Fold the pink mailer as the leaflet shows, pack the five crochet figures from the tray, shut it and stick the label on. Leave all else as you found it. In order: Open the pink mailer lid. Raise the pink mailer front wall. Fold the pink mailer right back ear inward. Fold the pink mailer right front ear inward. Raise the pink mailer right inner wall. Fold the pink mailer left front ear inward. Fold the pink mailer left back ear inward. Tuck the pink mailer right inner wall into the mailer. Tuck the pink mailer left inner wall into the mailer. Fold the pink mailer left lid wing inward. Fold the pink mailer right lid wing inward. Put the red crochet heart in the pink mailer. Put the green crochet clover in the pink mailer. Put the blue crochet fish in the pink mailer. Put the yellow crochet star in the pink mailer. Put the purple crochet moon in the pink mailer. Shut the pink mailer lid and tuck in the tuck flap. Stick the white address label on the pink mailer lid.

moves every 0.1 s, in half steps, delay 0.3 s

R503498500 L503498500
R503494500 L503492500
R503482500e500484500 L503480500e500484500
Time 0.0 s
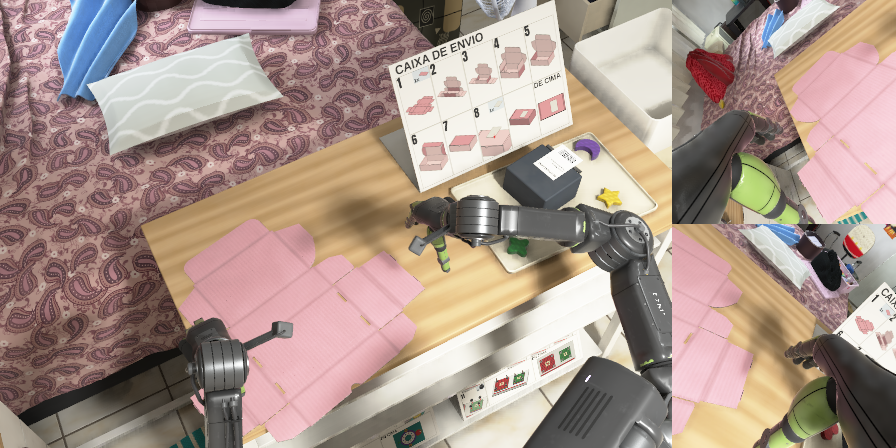C554 R529795449499600500451500587096t515488623i521606624m504606625r487607622l472604602e610778437 L439784386500600499550500413096t515512623i521394624m504394625r487393622l472396602e449796321

R503466500e500468500 L503466500e500468500
R503452500e498456499 L504452498e500458500
R504450498e498458499 L504450498e501456506
R502454497e497460500 L503454500e500460503
R501458498e497460500 L503456500e500460500
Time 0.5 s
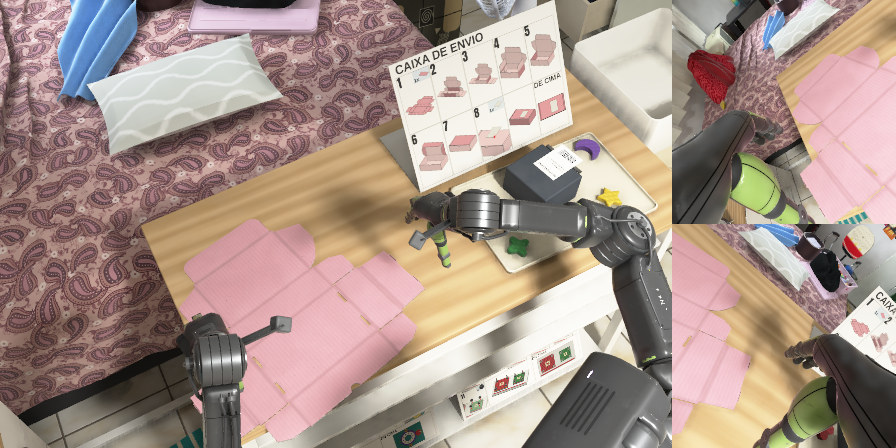C554 R529790450499600500451500587096t515488623i521606624m504606625r487607622l472604602e610774437 L439779386500600499550500413096t515512623i521394624m504394625r487393622l472396602e449793321

R503458500e500458500 L501456498e500458500
R503456500e500458500 L501456498e500460500
R503456500e500458500 L503456500e500458500
R503456500e500460500 L504456498e500458500
R503462500e500464500 L504462498e500464497
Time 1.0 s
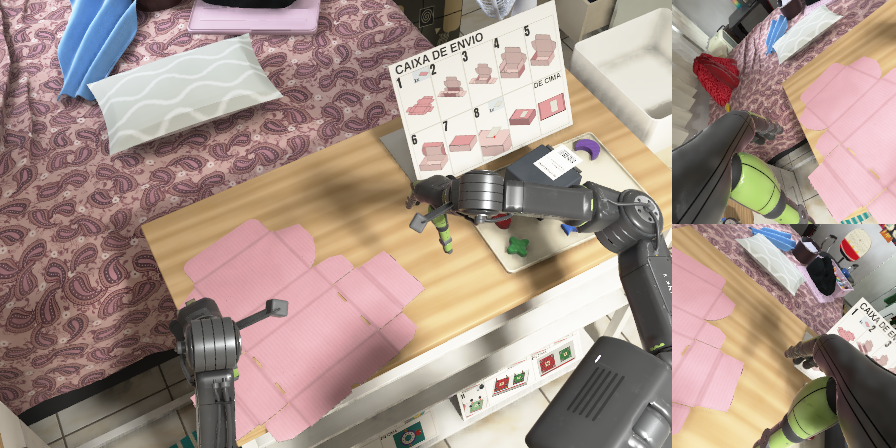C554 R529778449500600500451500587096t515488623i521606624m504606625r487607622l472604602e610763437 L439768386500600499550499413096t515512623i521394624m504394625r487393622l472396602e449781322

R504474498e502472501 L503474500e499474494
hold
R503498500
hold
L504494498
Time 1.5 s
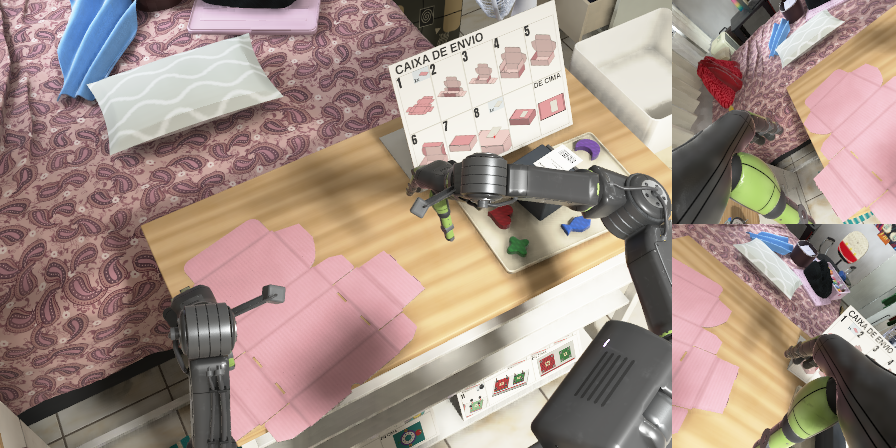C554 R529769449500600500451500587096t515488623i521606624m504606625r487607622l472604602e610753437 L439759386500600499550500413096t515512623i521394624m504394625r487393622l472396602e449771321

hold
hold
R500500497499500502500
R498502493495498506500
R493506490490498510500e510508503
R489510484486498515500e510508503
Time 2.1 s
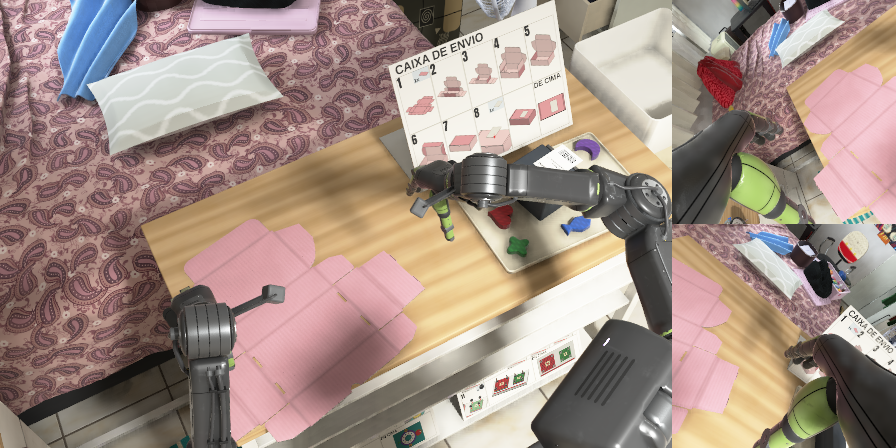C554 R529770449500600500451500587096t515488623i521606624m504606625r487607622l472604602e610752437 L439759386500600499550500413096t515512623i521394624m504394625r487393622l472396602e449771321

R483512479480498520500e515514504
R481512473474498523500e512522504
R477508467469498527500e515522504
R476508462464498530500e522526504
R475502458458500535500e525526504
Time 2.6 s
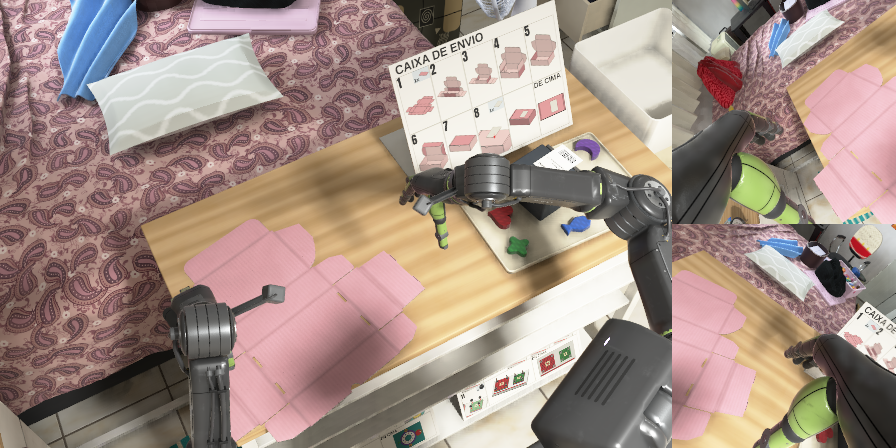C554 R525772446489599489449504586096t515488623i521606624m504606625r487607622l472604602e612755437 L439759386500600499550500413096t515512623i521394624m504394625r487393622l472396602e449771321

R477494454451504538500e528530504
R478484453442506539500e526532502
R481472455435508541500e532532502
R486460459429510543500e536536500
R493448467423512544500e537536498
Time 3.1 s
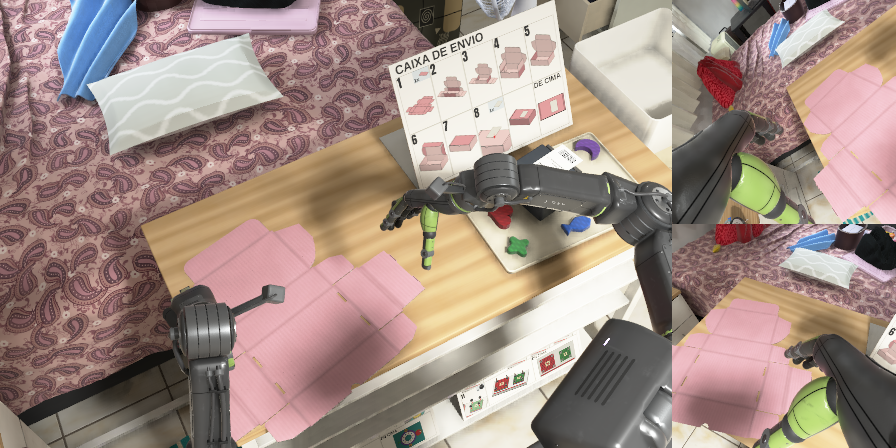C554 R518773435465585460446517582096t515488623i521606624m504606625r487607622l472604602e618761439 L439759386500600499550500413096t515512623i521394624m504394625r487393622l472396602e449771321

R501434478416516544500e541536496
R510422490409516543500e542534495
R518410499400514542500e536536492
R527404508389512539500e535532491
R535402517382508535500e532524492
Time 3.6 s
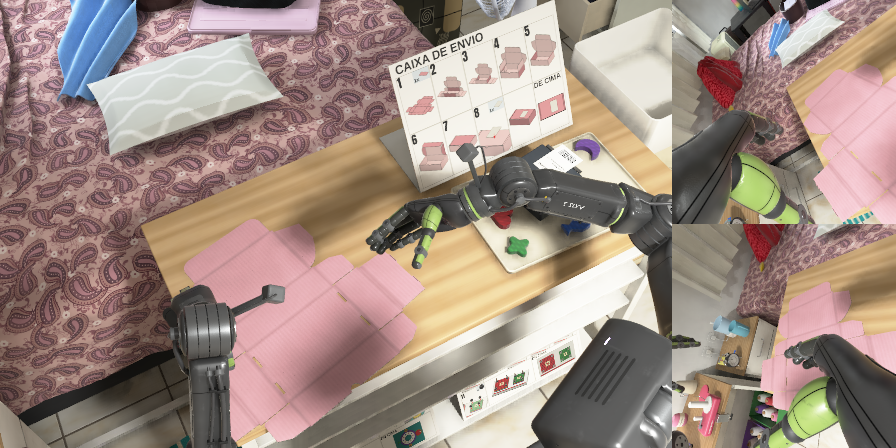C554 R512759423435518426440548564096t515488623i521606624m504606625r487607622l472604602e628770438 L439759386500600499550500413096t515512623i521394624m504394625r487393622l472396602e449771321

R539408528380502531500e526522492
R542422537379496526500e520520493
R542442547379494523500e516520492
R540468556377492522500
R538490562375492518500
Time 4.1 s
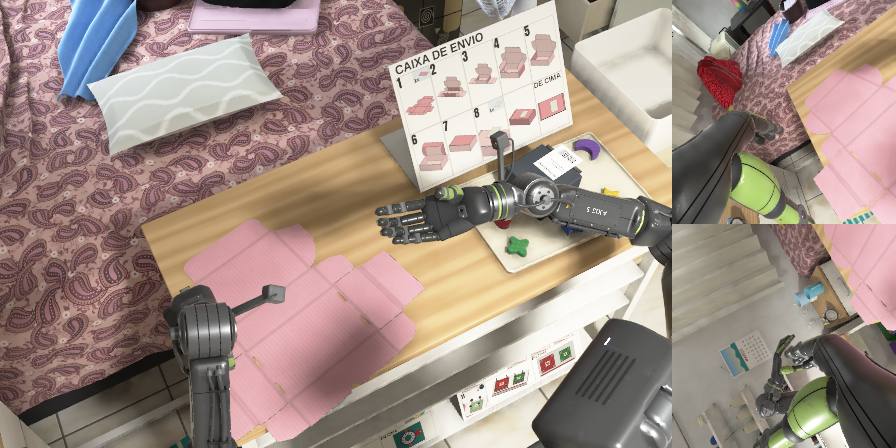C554 R519731427438431463425565506096t515488623i521606624m504606625r487607622l472604602e637777436 L439759386500600499550500413096t515512623i521394624m504394625r487393622l472396602e449771321

R534516561377492512500e523512493
R530540553381492510500e519516492
R524564541381494507500e515520491
R521578529385496505500e516512492
R520590513390496499500e516508492
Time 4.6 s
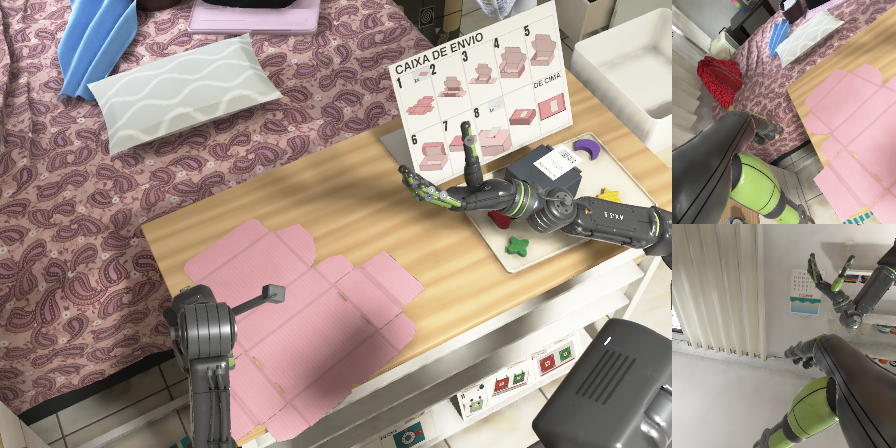C554 R528723444449425542418527449096t515488623i521606624m504606625r487607622l472604602e643781434 L439759386500600499550500413096t515512623i521394624m504394625r487393622l472396602e449771321

R520598497394498497500e516508492
R522600481399502493500e513508493
R526602467407504489500
R530598455413504486500
R532592446419506483500
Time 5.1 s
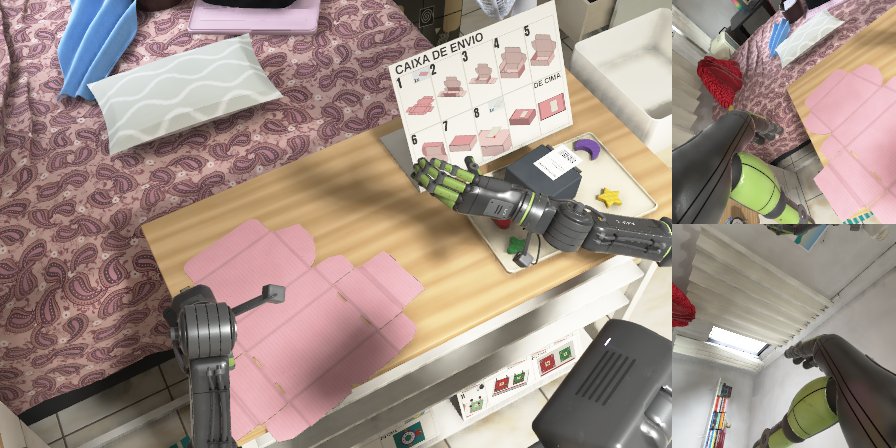C554 R534749454447507584421461453096t515488623i521606624m504606625r487607622l472604602e648784432 L439759386500600499550500413096t515512623i521394624m504394625r487393622l472396602e449771321

R534584443426508481500
R536576440433508479500
R539566439441508478500e504506495
R541556441449508478500
R540548445456508479500
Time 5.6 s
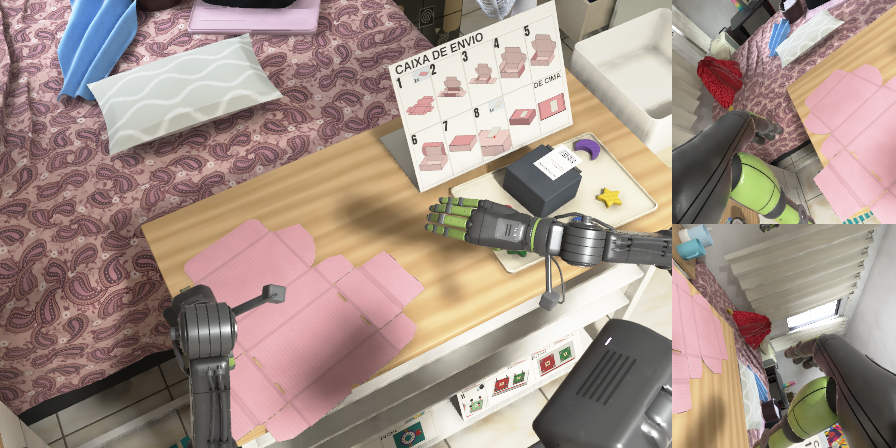C554 R542778441457572554413451495096t515488623i521606624m504606625r487607622l472604602e652785430 L439759386500600499550500413096t515512623i521394624m504394625r487393622l472396602e449771321

R538538451465508480500
R533530457471506482500
R527522465475504486500e500506497
R521516473481502488500
R515510481489502491500
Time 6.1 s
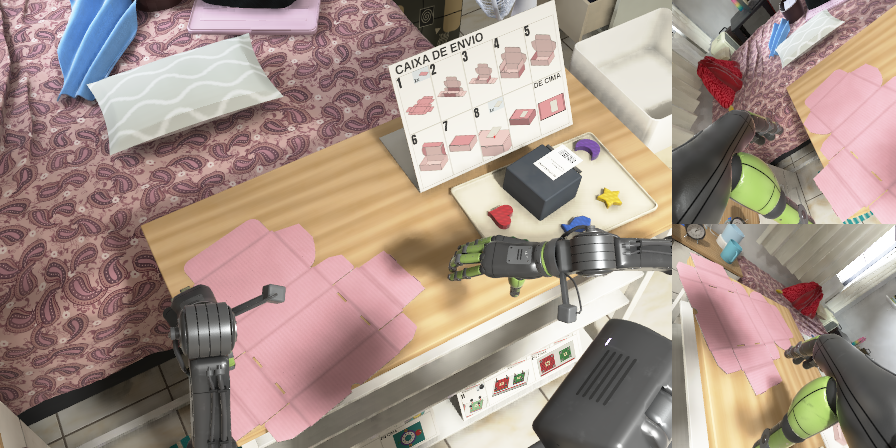C554 R553795425477596518406473520096t515488623i521606624m504606625r487607622l472604602e655786428 L439759386500600499550500413096t515512623i521394624m504394625r487393622l472396602e449771321

R510504490494502495500
hold
hold
R501498498
hold
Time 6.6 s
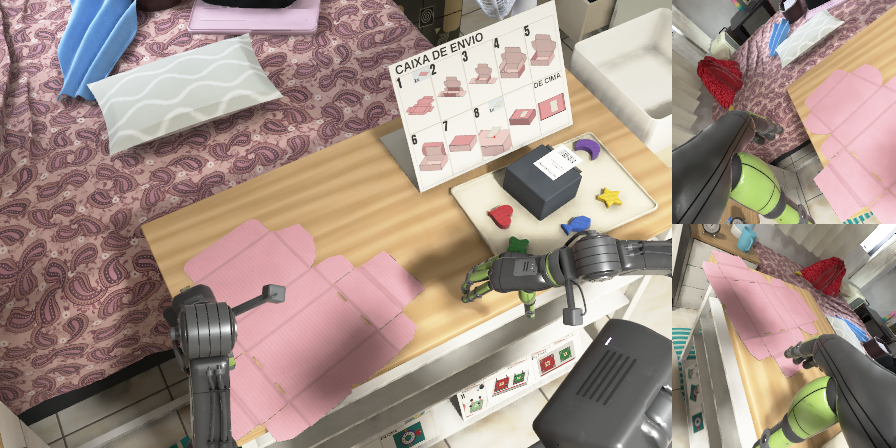C554 R559799418487599504405486526096t515488623i521606624m504606625r487607622l472604602e655787428 L439759386500600499550500413096t515512623i521394624m504394625r487393622l472396602e449771321

hold
R502496497
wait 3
B504500503
B514501510
B528502520
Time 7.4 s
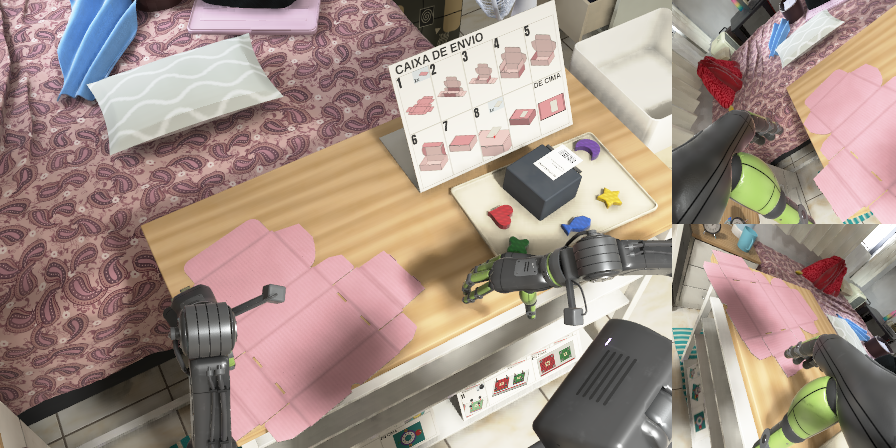C554 R559799418487599504404486526096t515488623i521606624m504606625r487607622l472604602e655787428 L439759386500600499550500413096t515512623i521394624m504394625r487393622l472396602e449771321

B540503529
B549503535
B552504537
B551504537
B545503533
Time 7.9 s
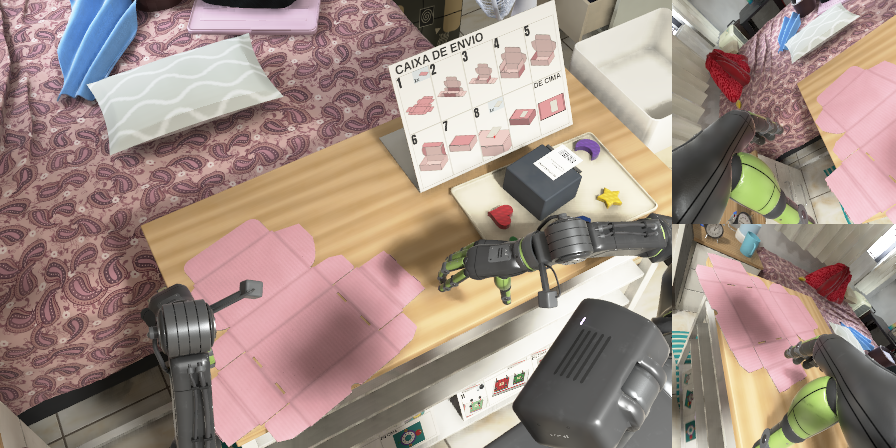C554 R549799425486599503403486521096t515488623i521606624m504606625r487607622l472604602e643787441 L431758386499600500555500416096t515512623i521394624m504394625r487393622l472396602e444771323

B536502526
B524502517
B510501508
hold
hold
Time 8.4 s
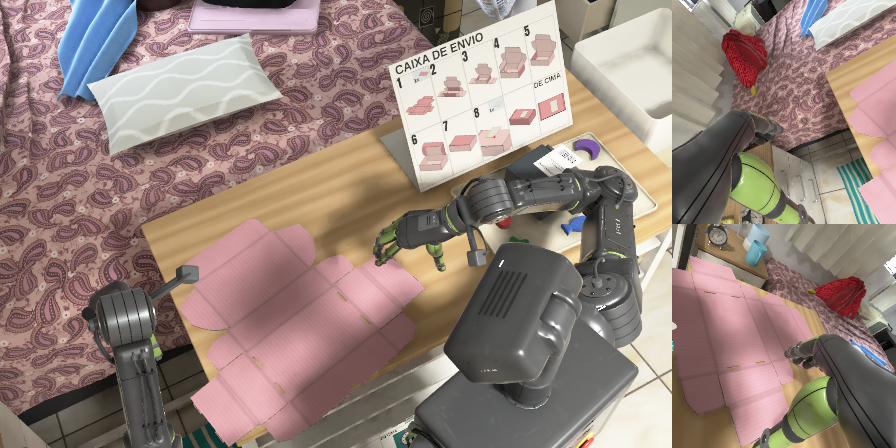C554 R519799442487599501401487508096t515488623i521606624m504606625r487607622l472604602e614786469 L407759389500600499565499424096t515512623i521394624m504394625r487393622l472396602e430771326

hold
hold
hold
hold
hold
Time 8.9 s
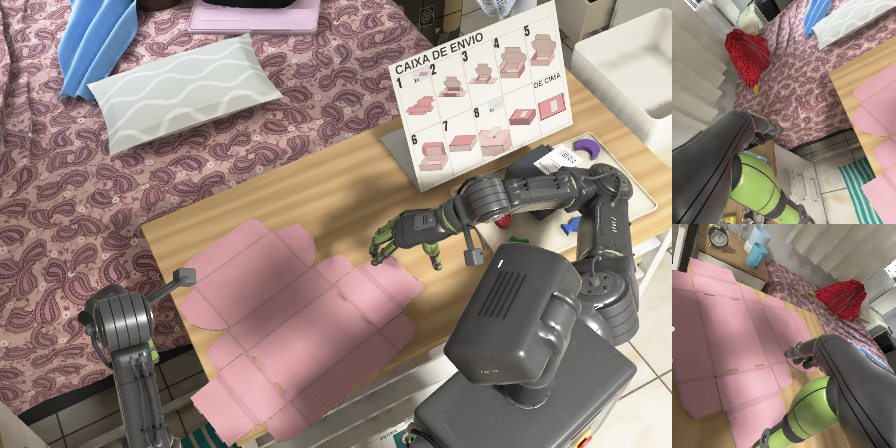C554 R518799442486599501401486507096t515488623i521606624m504606625r487607622l472604602e610786471 L407758387500600499566500425096t515512623i521394624m504394625r487393622l472396602e429771326

hold
L503498500
Li501500500r500508501l500501501
Li502500500m501500500r500538496l502520507
Lm502500500r502563471l505552498
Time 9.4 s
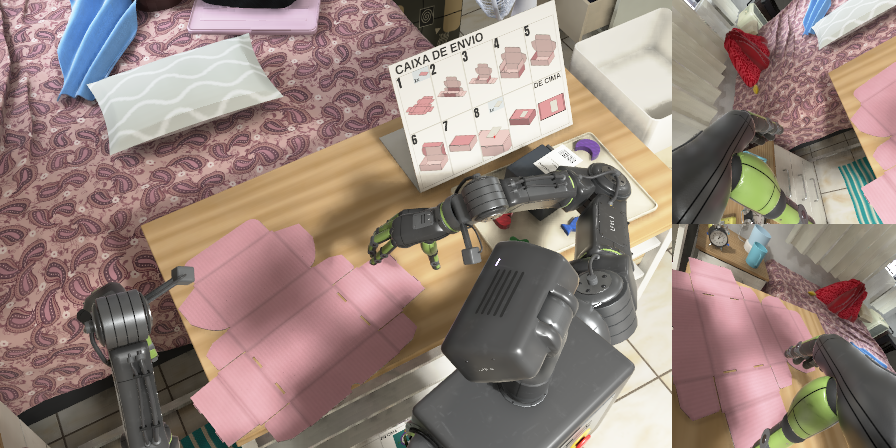C554 R518799442486599501401486507096t515488623i521606624m504606625r487607622l472604602e610787471 L407759388500600499566500425096t515512623i521394624m504394625r487393622l472396602e429771326

Li502500500r502554450l507562471
Lr502527451l505541452
Lr501505473l502514462
Ll500500482
Lr500499497
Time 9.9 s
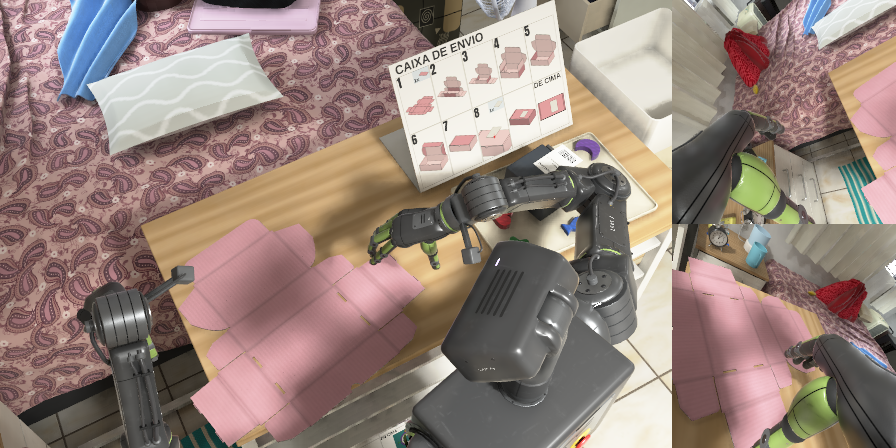C554 R518799442486599501401486507096t515488623i521606624m504606625r487607622l472604602e610787471 L407759388500600499566500425096t515512623i524395624m506394625r489459584l478457589e429771326

Rm500499500 Ll501500498
Ri498500500m500485500r500492501l500498501 Ll501499499
Ri496500500m500453485r500462496l502480507
Ri495500500m501445465r502437471l505449498
Rm502458453r502446450l507438471
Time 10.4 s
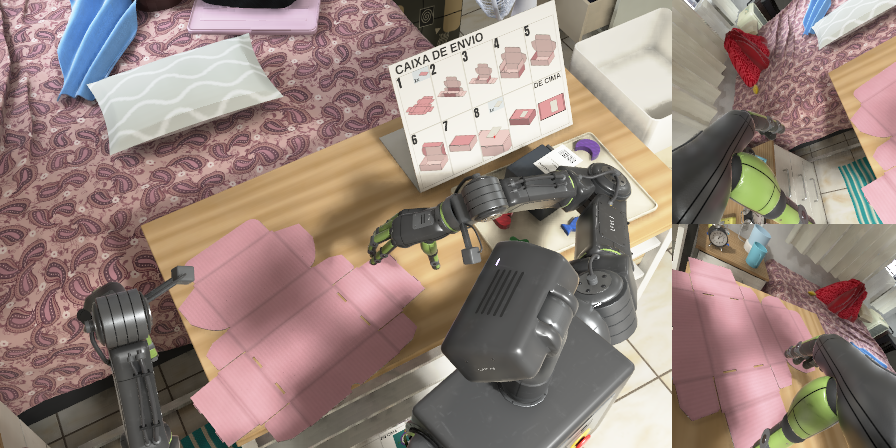C554 R518799442486599501401486507096t515488623i521606624m504605625r487607622l472604602e610787471 L407759388500600499566500425096t515512623i524395624m506394625r490460566l479461560e429771326

Ri498500500m502482464r502474451l505459452
Rr501495473l502486462
Rl500500485
Rr501500498l501500498
R501516498t500511501i500489501r500501498l501501497 L508518506t500495501i500508501m500505500e501508483
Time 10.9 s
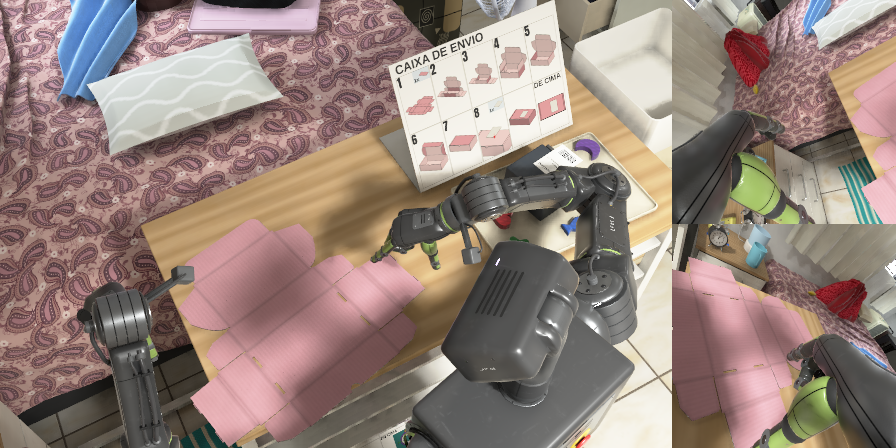C554 R518799442486599501401486507072t515488623i516605624m506544577r489540571l479538570e610787471 L407759388500600499566500425096t515512623i524395624m506394625r490459566l479461560e429771326

R500548500 L517556518502502501500e503516454
R502570501t500513501i500487500 L523586526502504501500i500507500m500505500e505528451
R503576500t500510497i499487489l500500499 L526594528t500493500i500505500m500505500e508540460
R503578500t500512490i500486484 L527594531503502500500i500505500m500505500
R503576500502500501500t501513483i501489485 L527592531503504500500t500494500i500506500m500505500
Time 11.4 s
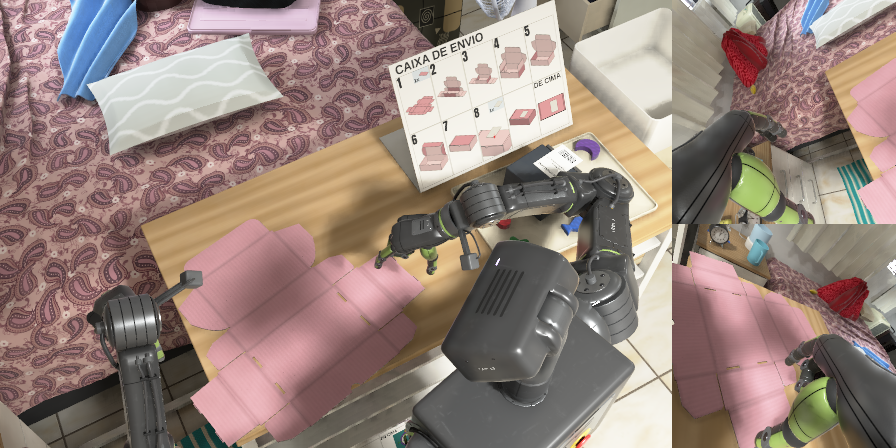C554 R518806443486599501401486507056t515498624i516595625m506543575r490540566l479539560e612789470 L409767391499600500565500424092t515508624i524402625m506398625r490459566l479461560e429772322

R503560500i501497493 L525594530502504501500t500494500i500505500m500505500
R503528500i501497497 L524592528t500493500i500505500m500505500
Rt500503497 L526592528503502500500t500494500i500506500m501505500
R501496498t499501500i500499499 L526592528503504500500t500494500i500506500m501505500e517552498
Rt500508498i501493498m500500498r500500498l500500498 L525592530502504501500t500494500i500505500m500505500
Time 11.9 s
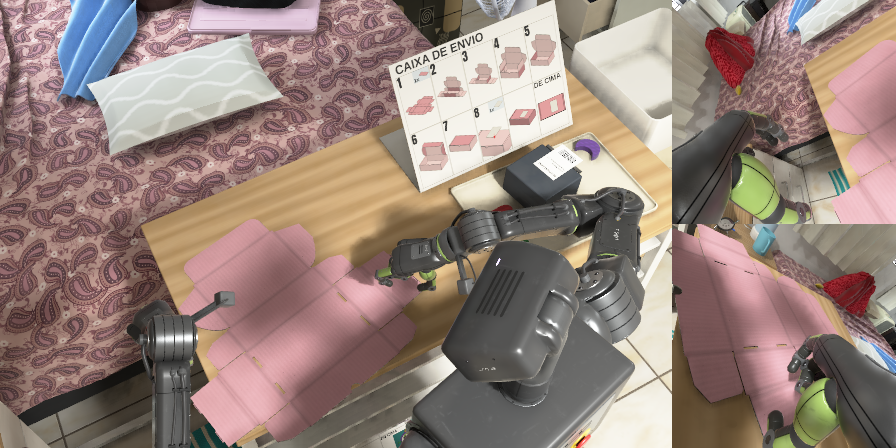C554 R518824443486599501401486507030t516515608i516578609m506543575r490541566l479539560e618796465 L415793399498600501563502422076t515499624i524410625m506406625r490459566l479461560e432784315

Rt500503499i500497500m500500499r500499500l500499500 L525592530503504502500t500495500i500505500m500505500
Rt500500499i499500500m500501500r500500501 L520570523t500495500i500505500m500505500
Ri499503501m500500501l500500501 L511534509t500495500i500505500m500505500
Rm500500501 Li500505500m500505500
Lt500496500i500505500m500505500
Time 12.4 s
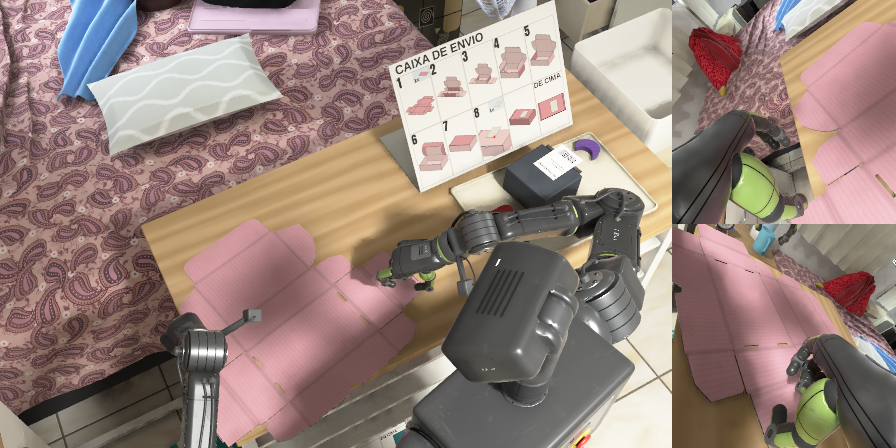C554 R518824443486599501401486507022t516521606i517572607m506543573r490540565l479539559e618797464 L421818407498600503560503420059t515490624i524419625m506413625r490459566l479461560e436796315

Lt500496500i500505500m500505500
Lt500496500i500505500m500505500
Lt500496500i500505500m500505500
L501496498t500496500i500505500m500505500
Lt500496500i500505500m500505500
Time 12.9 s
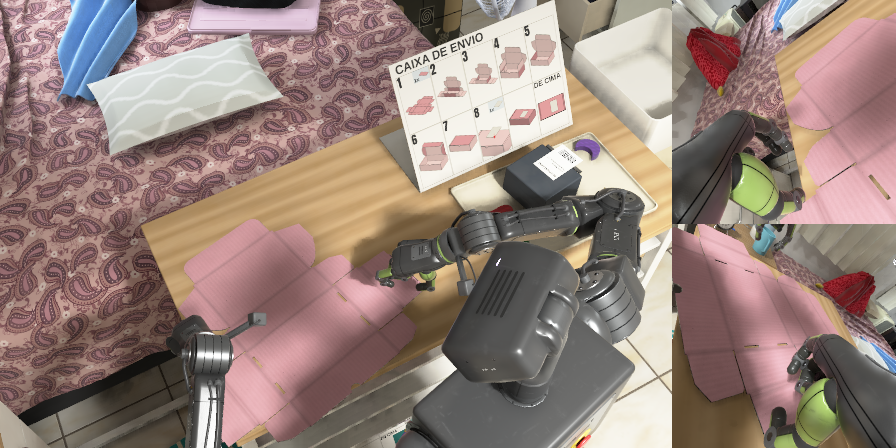C554 R518824443486599501401486507026t516518606i516575607m506543574r490540566l478539560e618797464 L422821408498600503560504420045t515484624i524427625m506421625r490459566l479461560e437798315

L501496498t500496500i500505500m500505500
Lt500496500i500505500m500505500
Lt500496500i500505500m500505500
Lt500496500i500505500m500505500
Lt500496500i500505500m500505500
